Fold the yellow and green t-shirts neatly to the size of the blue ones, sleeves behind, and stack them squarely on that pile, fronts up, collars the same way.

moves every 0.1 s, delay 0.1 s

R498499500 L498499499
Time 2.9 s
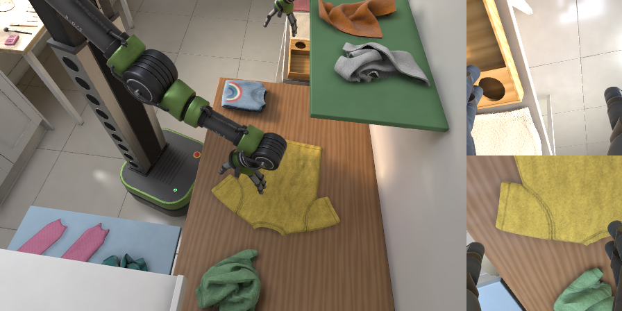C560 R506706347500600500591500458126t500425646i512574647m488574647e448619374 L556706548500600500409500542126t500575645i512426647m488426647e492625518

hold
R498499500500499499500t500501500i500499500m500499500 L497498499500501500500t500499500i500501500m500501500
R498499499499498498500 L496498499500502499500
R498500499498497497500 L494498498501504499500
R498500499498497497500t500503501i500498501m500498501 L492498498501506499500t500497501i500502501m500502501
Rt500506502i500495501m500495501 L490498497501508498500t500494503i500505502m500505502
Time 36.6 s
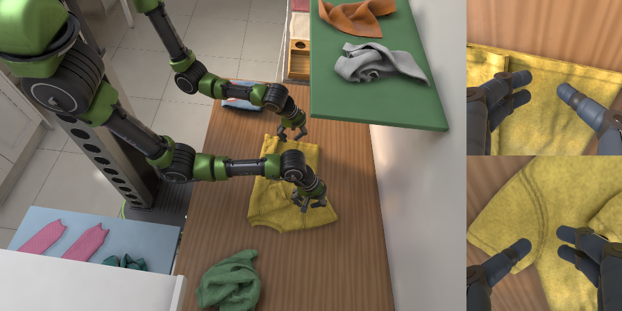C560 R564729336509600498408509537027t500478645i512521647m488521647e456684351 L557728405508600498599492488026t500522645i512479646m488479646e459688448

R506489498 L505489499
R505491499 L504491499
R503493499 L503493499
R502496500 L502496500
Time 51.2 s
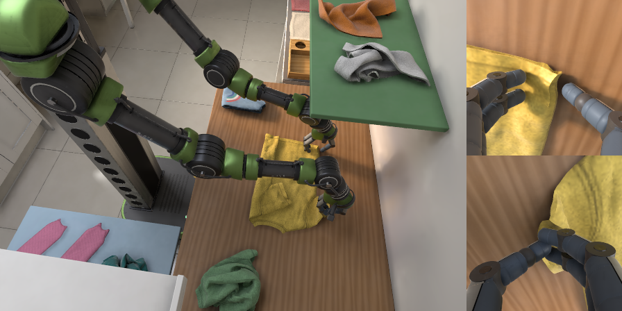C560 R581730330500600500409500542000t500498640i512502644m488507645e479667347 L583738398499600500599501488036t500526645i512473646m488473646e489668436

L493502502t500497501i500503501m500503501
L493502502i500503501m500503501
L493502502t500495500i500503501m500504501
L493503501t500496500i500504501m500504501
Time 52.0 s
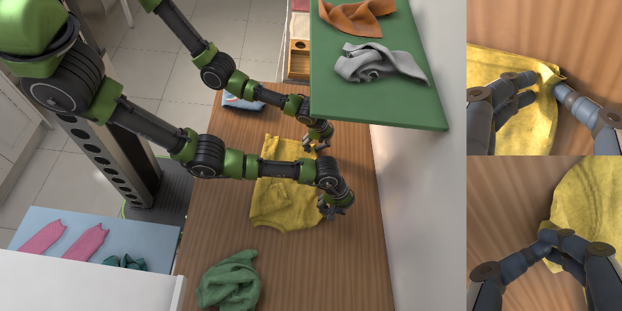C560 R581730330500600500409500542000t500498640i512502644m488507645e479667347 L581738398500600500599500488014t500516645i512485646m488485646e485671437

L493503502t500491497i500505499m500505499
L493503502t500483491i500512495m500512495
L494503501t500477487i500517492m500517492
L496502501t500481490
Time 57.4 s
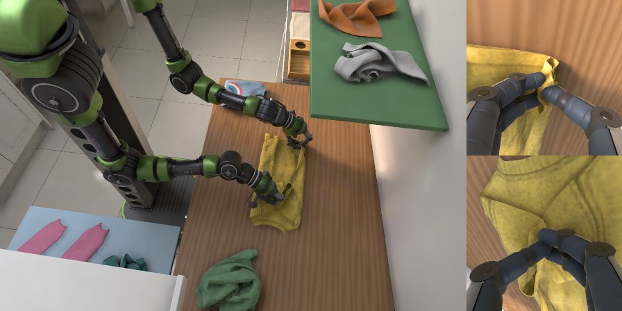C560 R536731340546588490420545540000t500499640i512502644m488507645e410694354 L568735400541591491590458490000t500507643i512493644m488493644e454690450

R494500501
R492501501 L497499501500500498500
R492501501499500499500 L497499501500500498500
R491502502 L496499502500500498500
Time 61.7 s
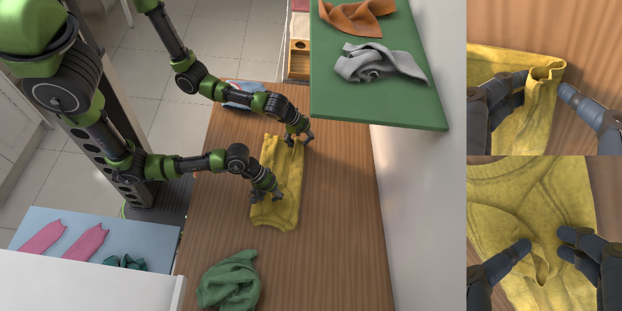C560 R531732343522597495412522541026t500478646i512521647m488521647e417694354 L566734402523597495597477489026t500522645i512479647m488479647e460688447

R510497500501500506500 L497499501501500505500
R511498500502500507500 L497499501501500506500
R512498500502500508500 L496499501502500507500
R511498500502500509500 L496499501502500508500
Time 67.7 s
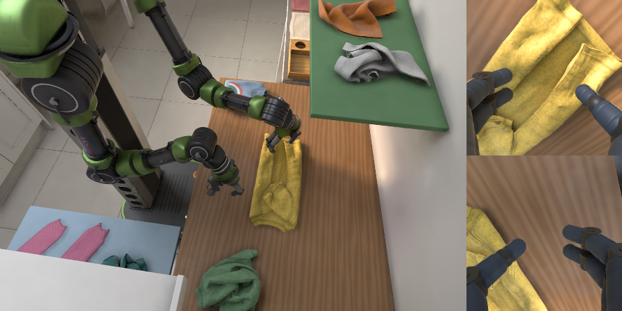C560 R493715343500600500413500549039t500472646i512528647m488527647e398693355 L546721391497600501590502543068t500543646i512458647m488458647e465683436

L499500484499484495500t500507500i500493500m500493500
L499500485499485495500t500504500i500496500m500496500
L498500485499485495500t500507500i500493500m500493500
L498500486499485496500t500504500i500496500m500496500
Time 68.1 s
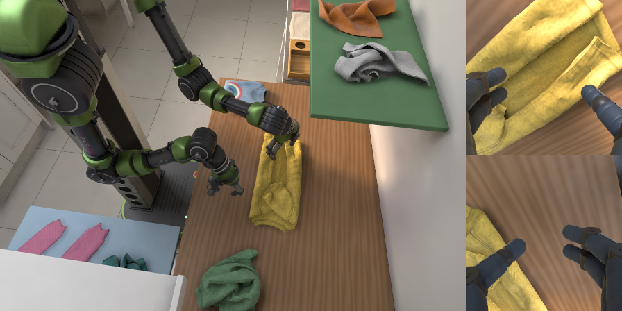C560 R493715343500600500413500549039t500472646i512528647m488527647e398693355 L546721386503600500581498558080t500549646i512452647m488452647e465681433

L499500486498485496500t500507500i500492500m500492500
L498501487498485496500t500504500i500496500m500496500
L499500487498486496500t500507500i500492500m500492500
L498501488498486496500i500496500m500495500
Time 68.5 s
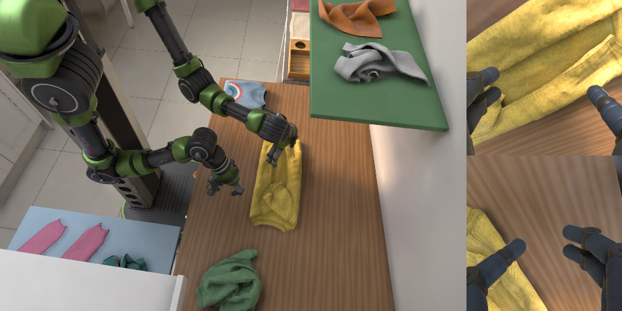C560 R493715343500600500413500549039t500472646i512528647m488527647e398693355 L545722381508600499571496571093t500556646i512445647m488445647e466679429

L498501488498486497500t500508500i500492500m500492500
L497501489498486497500t500505500i500495500m500496500
L498500490498487497500t500507500i500492500m500493500
L497501490498487497500
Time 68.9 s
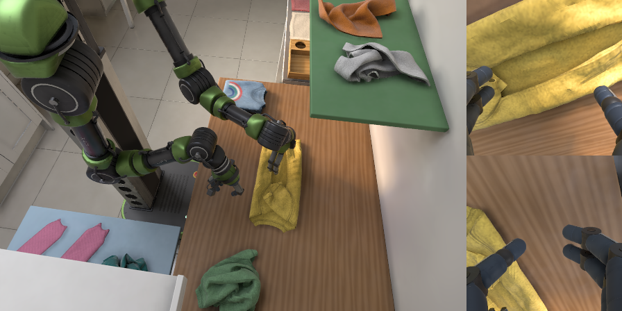C560 R493715343500600500413500549039t500472646i512528647m488527647e398693355 L545722377511599498558495581109t500564646i512438647m488438647e468677425

L497502491498487497500t500505500i500495500m500494500
L497503491497487497500t500504500i500496500m500496500
L497505491497488497500
L497507492497488498500t500503500i500498500m500498500
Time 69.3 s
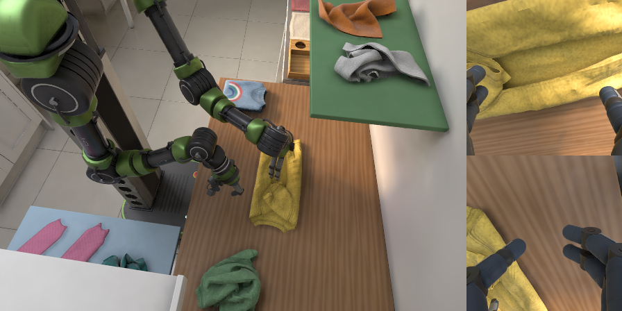C560 R493715343500600500413500549039t500472646i512528647m488527647e398693355 L545723374515599498546495589123t500570646i512431647m488431647e468675423

L498509492497488498500
L498511493496488498500t500502500i500498500m500498500
L498513493496489498500
L497514494496490499500t500502500i500498500m500498500
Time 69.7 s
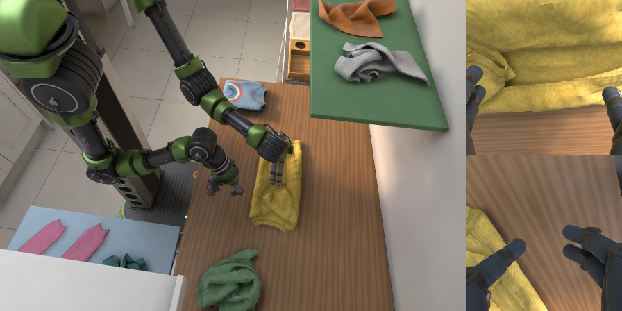C560 R493715343500600500413500549039t500472646i512528647m488527647e398693355 L544726371518598496534497594126t500573646i512428647m488428647e469674420

L497513495496491499500
L497512496497491499500i500499500m500499500
L497510497497493499500
L498507498498494499500
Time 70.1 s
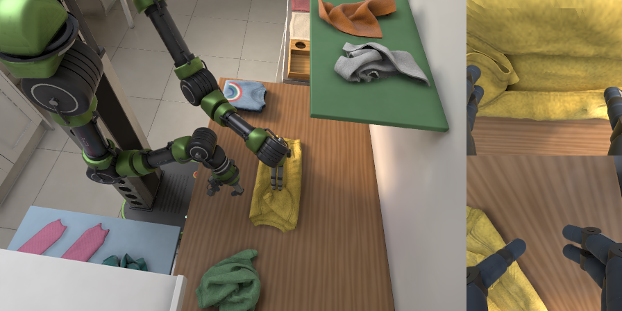C560 R493715343500600500413500549039t500472646i512528647m488527647e398693355 L543731369520598495524501597126t500575646i512426647m488427647e470673419

L498505499498496500500
L499503499
L499502500499499500500
hold
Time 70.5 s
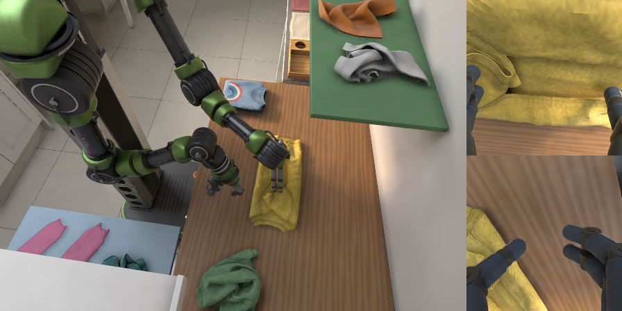C560 R493715343500600500413500549039t500472646i512528647m488527647e398693355 L543733368520598494519502598126t500575646i512426647m488426647e470672419

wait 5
L500499502
hold
hold
hold
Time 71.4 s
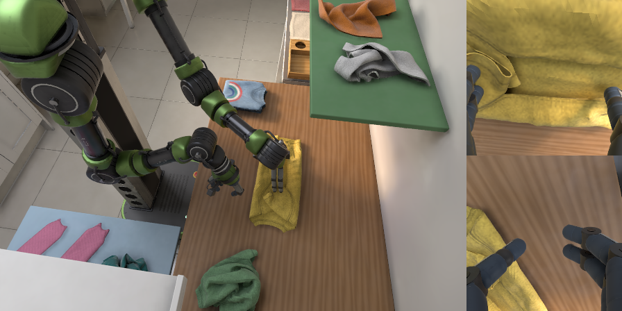C560 R493715343500600500413500549039t500472646i512528647m488527647e398693355 L543733369520598493519503598126t500575646i512426647m488426647e470672419

hold
L499502501499500500500
L499504501
L499506501498500500500
L499507501
L499507501498500501500
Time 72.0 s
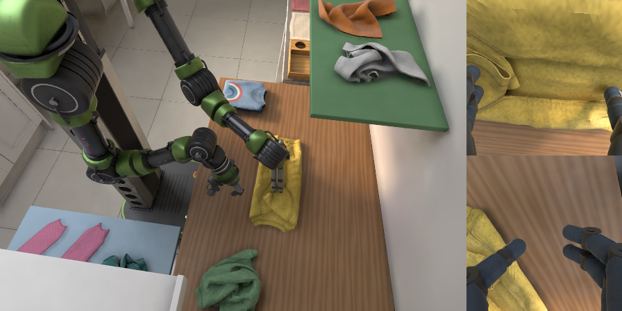C560 R493715343500600500413500549039t500472646i512528647m488527647e398693355 L543734369520598492519504598126t500575646i512426647m488426647e470672419

L499507500498500501500
L500505500
L500504501
L500503501
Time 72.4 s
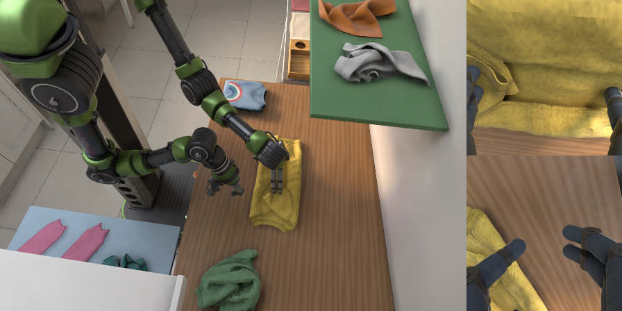C560 R493715343500600500413500549039t500472646i512528647m488527647e398693355 L543737368519598491519506598126t500575646i512426647m488426647e470673419

hold
hold
hold
L500501501499500500500
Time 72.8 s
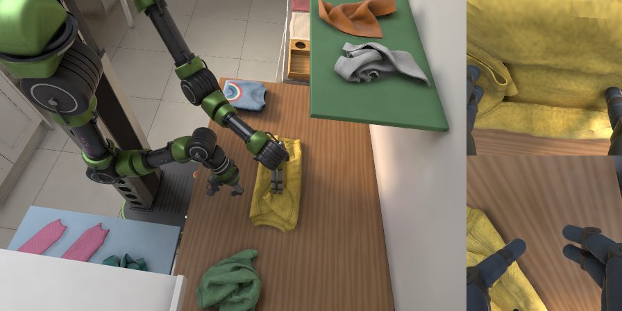C560 R493715343500600500413500549039t500472646i512528647m488527647e398693355 L543737368519598491519505598126t500575645i512426647m488426647e471672419

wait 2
L499501502
L499501502499501500500
L498501503499503500500
L498501504499505500500
L497501505499508500500t500499501
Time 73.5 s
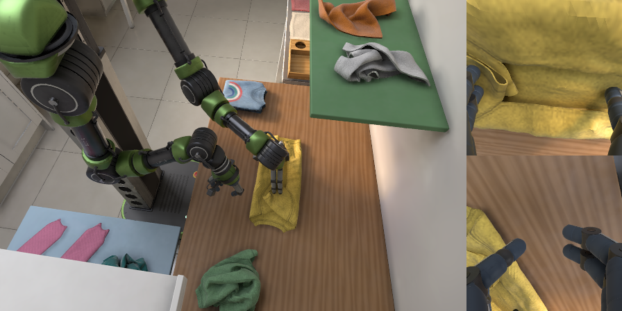C560 R493715343500600500413500549039t500472646i512528647m488527647e398693355 L543737369519598490521506598126t500575645i512426647m488426647e470673420

L497502506499510500500
L496502506499511500500
L496502507499512500500
L496503507499512500500t500499500
